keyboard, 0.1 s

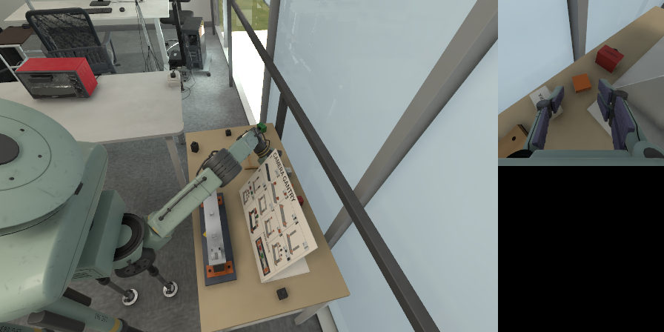R 192 877 693, 62 71 -34, -48 0 -88, 58. Base. Camera 939, 3 76 65, 100 -4 0

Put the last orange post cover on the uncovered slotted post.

> d7 f8 s4
